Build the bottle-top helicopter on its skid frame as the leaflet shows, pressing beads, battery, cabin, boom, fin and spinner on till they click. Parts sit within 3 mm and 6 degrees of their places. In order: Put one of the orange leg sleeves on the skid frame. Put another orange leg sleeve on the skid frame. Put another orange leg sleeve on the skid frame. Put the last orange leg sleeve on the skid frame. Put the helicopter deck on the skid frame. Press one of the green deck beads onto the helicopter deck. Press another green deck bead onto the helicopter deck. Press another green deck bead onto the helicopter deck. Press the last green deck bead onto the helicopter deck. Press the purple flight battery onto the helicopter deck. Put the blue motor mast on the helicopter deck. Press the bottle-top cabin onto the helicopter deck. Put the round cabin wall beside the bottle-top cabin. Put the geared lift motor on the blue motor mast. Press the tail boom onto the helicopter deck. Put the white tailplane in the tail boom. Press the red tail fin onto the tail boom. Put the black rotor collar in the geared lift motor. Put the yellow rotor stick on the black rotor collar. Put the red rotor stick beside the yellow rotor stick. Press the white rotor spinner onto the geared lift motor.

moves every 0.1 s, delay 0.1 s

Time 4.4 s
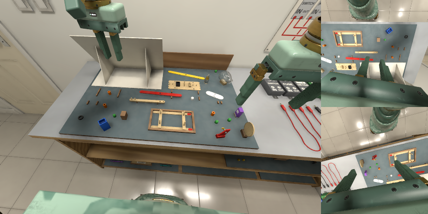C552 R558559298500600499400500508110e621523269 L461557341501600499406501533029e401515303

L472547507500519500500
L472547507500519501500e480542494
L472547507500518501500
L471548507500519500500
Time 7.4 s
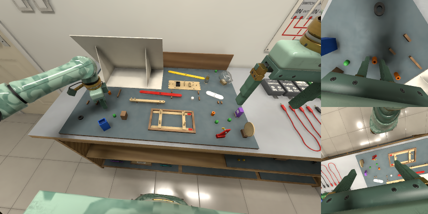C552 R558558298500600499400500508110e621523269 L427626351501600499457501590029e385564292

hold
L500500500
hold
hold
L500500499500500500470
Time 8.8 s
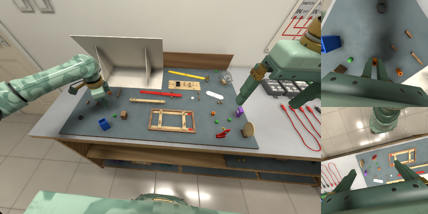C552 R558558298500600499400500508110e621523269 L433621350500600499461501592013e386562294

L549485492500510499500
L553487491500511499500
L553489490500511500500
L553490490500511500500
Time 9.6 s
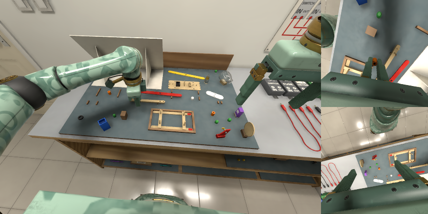C552 R558558298500600499400500508110e621523269 L475612342501600499490501600013e408560308

L549494491500511499500
L541497492501509499500
L532500494501507499500
L519502496
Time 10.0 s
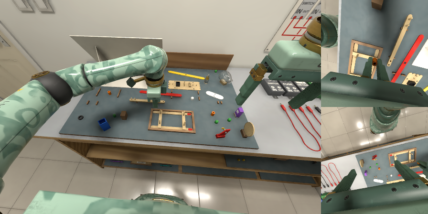C552 R558559298500600499400500508110e621523269 L495611339501600499506500600013e427561313

L510504498500502500500
L504503499
hold
hold
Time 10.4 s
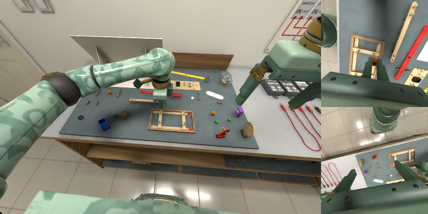C552 R558559298500600499400500508110e621523269 L498612338501600499508501600013e429561313

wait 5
L499501499
L499503499
L499504498
L500505498
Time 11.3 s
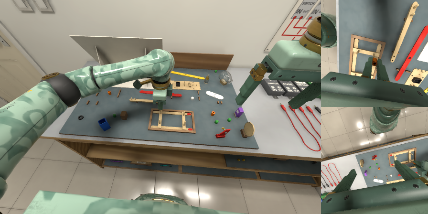C552 R558559298500600499400500508110e621523269 L498613338501600499508500600013e429562313

L500505498
L500505498
L499505499
L499505500
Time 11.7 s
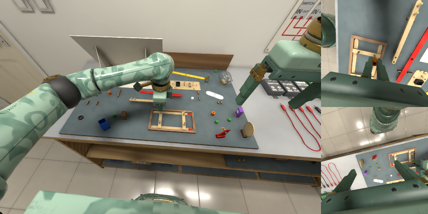C552 R558559298500600499400500508110e621523269 L498615337501600499508501600013e429563312

L500504500
L500504499
L500505499
L500505499
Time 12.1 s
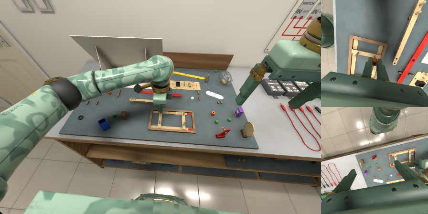C552 R558559298500600499400500508110e621523269 L498617337501600499508500600013e429565312

L500505499
L500505500
L500505500
L500505499
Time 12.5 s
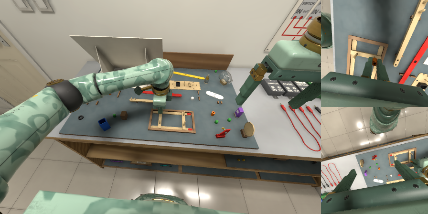C552 R558559298500600499400500508110e621523269 L498620338501600499508501600013e429566311

L500505499
L500505500
L500505500
L500505499
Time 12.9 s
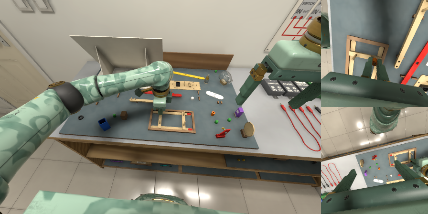C552 R558559298500600499400500508110e621523269 L498622338501600499508500600013e429568311

L500504499
L500504500
hold
hold
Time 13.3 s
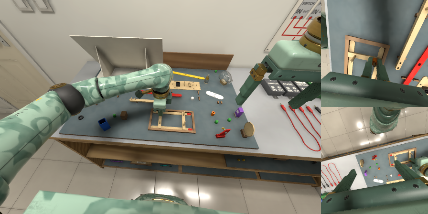C552 R558559298500600499400500508110e621523269 L498624338501600499508500600013e430569310

L500500499
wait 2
R500503501500504500460 L499500500499500500511
R500506504500509500460
R500510507500515500460 L500500500500500500500
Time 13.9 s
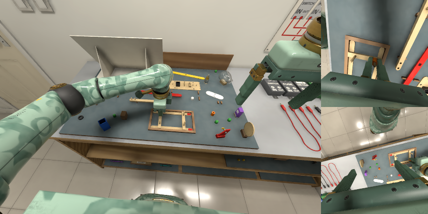C552 R558560298500600499401500512096e621524270 L498624338501600499508501600024e430569311

R501514510500521500460 L500498499
R501518513500529500460 L500493499
R501522516500534500461 L499486500
R501524517501536500500 L497477500
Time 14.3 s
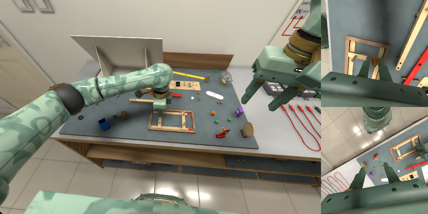C552 R558566303500600499411501546029e620529272 L498622337501600499508501600024e429567311

R502524517501537500500 L491470499
R501524517501537500500 L475468497
R501524517500537500500 L459470495e460484497
R500524517500537499500 L449474494e453486492
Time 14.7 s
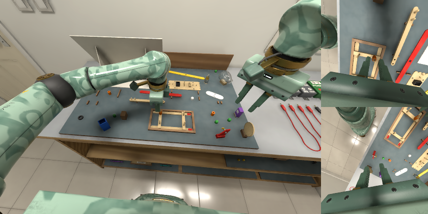C552 R558577311500600499448501586029e619536275 L490610337501600499508500600024e419560312

R501524517501537499500 L446477493e451485487
R501524516501536500500 L446479492e453485484
R502524516501536500500 L445479492e453485480
R502524517501537500500 L445480493499500501500e456486477
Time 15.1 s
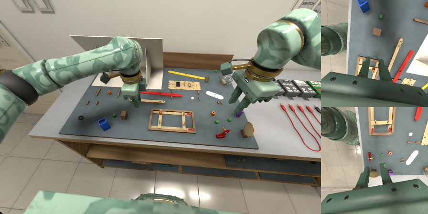C552 R559588318500600498501502600029e617544278 L468600334502600500508500600024e398554305

R501523518501537500500 L444480493
R501524517500537500500 L444481492
R501524516500536500500e491523505 L445482492
R502524516501536499500 L447483493499500501500
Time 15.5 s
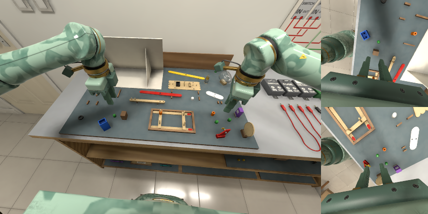C552 R560598326500600498553502585029e614553280 L445592331501600499508500600024e381548292

R502525517501537499500 L449485494
R501525517501536500500 L457489494
R501524515501532500500 L466494495
R501523513501527499500e493511503 L478499497
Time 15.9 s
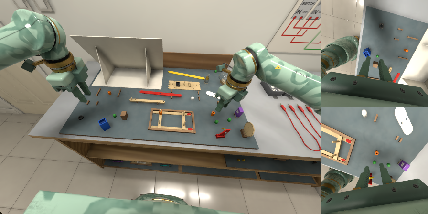C552 R560609333500600498589501546029e609562282 L425587329501600499508501600024e371545280

R501520510501521499500 L488502498
R501515506501514500500 L495502499500500501500
R500510503501507500500
R500505501500503500500
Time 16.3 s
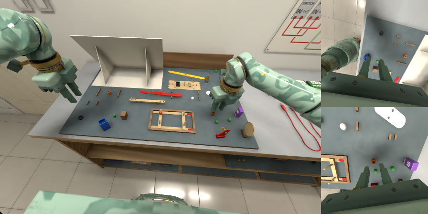C552 R560617337500600499598500520029e607565283 L421588328501600499508501600024e370545278

hold
hold
hold
hold
R501499499
